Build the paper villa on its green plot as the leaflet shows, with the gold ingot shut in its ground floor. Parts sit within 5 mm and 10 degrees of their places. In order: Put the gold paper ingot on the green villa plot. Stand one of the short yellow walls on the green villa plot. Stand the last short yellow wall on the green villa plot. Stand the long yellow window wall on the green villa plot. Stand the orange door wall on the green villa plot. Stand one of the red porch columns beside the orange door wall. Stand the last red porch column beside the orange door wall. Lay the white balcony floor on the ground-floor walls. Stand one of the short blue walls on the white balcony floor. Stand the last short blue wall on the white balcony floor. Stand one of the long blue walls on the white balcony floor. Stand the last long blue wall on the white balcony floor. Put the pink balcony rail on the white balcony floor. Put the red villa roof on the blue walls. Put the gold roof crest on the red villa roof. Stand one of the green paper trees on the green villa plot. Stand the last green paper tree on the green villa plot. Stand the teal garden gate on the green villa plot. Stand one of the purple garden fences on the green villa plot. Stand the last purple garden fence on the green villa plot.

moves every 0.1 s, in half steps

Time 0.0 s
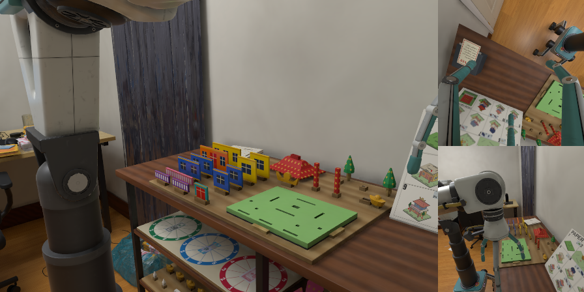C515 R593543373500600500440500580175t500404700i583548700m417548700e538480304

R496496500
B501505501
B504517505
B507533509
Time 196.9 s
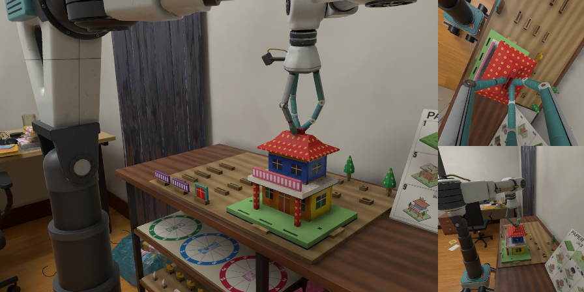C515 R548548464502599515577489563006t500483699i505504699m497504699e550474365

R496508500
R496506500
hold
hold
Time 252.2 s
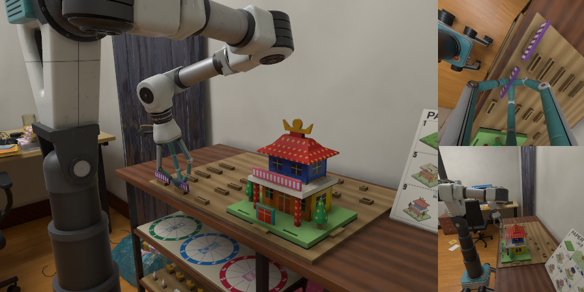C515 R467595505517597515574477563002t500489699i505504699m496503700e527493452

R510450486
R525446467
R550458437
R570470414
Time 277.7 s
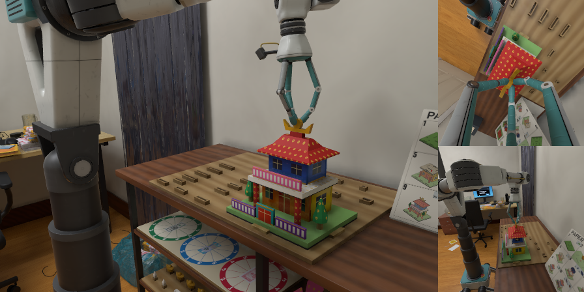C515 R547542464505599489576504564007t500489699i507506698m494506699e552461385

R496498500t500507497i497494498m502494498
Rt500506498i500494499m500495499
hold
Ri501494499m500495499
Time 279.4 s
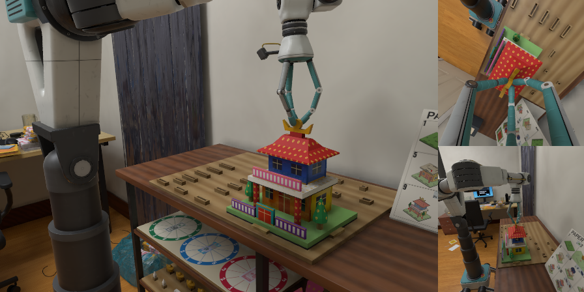C515 R547543464502599488576506564011t500485700i508506698m492506699e552462385

Rt500495500i506503500m494503500
Rt500493500i509504501m490505501
hold
Ri505502501
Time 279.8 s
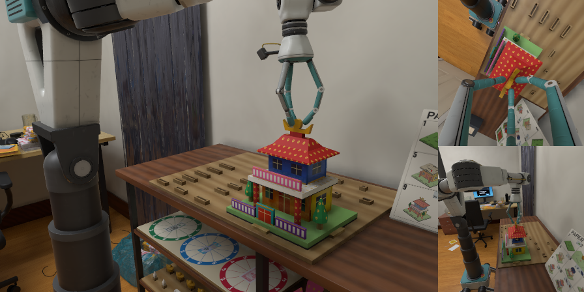C515 R547543464503599488576506564028t500478700i517510699m483511699e552462385

hold
Ri502501500m499500500
R496496502
R496484502
R496470504
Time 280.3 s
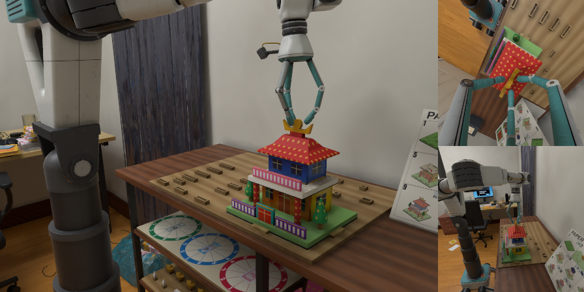C515 R547542464503599488576506564032t500478700i519511699m481511700e552462385

R496456506e496478500
R494450506t500497500i502501500m498501500
R488448510502500500500t500492500i507504500m493504500
R480448511t500487500i511506500m488507500
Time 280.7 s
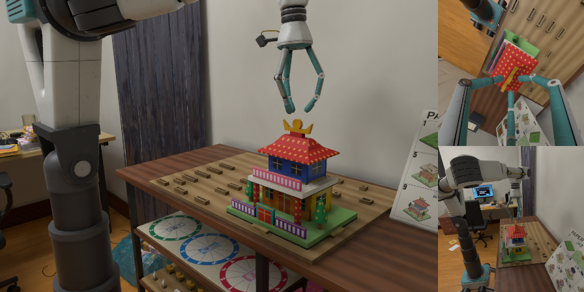C515 R546534466502599488576506564042t500472700i524514699m477514700e551458386

R460446515506500502500t500484500i514508500m485508500
R439444522508500502500t500483500i515509500m485509500
R419440528510500502500t500483500i516509500m485509500
R411440530510500502500t500485500i514508500m486508500
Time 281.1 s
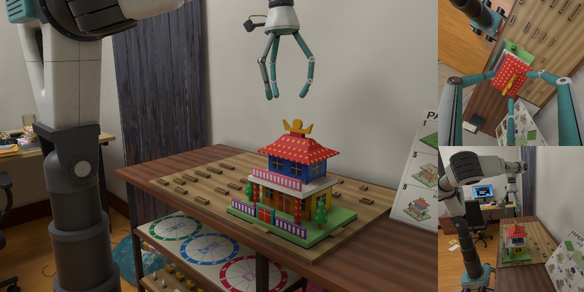C515 R537525469502600493576503565085t500450700i542525699m458525700e550455387

R409442530512500502500
R415446528512502502500e492470514
R429456522e494476512
R448466517506500502500
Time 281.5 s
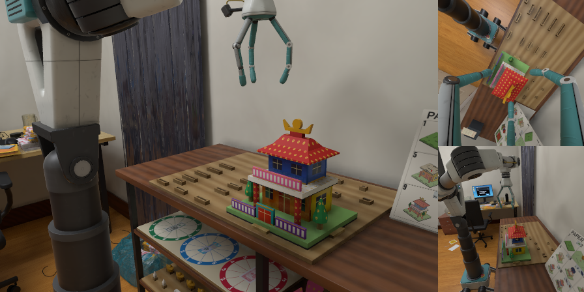C515 R524517474501600499577500564099t500444700i548528699m451528700e549450391

R468480511
hold
hold
hold
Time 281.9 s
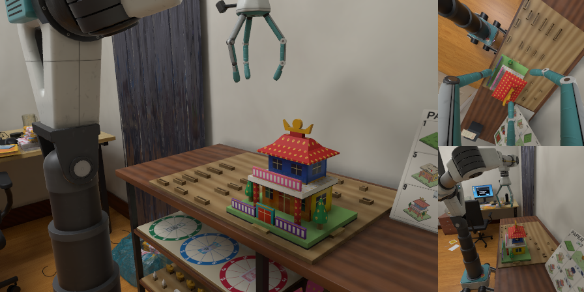C515 R521515475500600500576500565099t500444700i548528699m451528700e549449392

hold
hold
hold
hold
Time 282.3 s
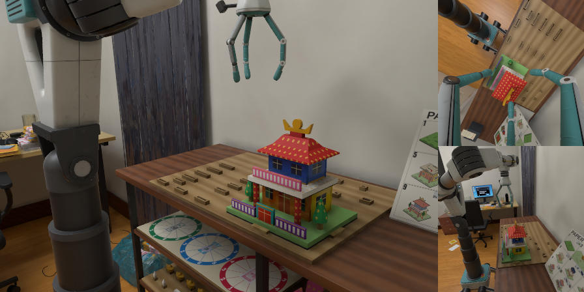C515 R521516475500600500576500565099t500444700i548528699m451528700e549449392

hold
hold
hold
hold
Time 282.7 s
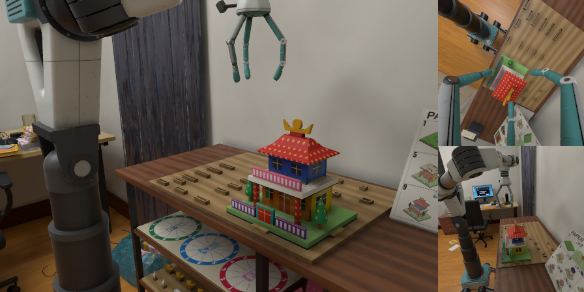C515 R521516475500600500576500565099t500444700i548528699m451528700e549449392

done
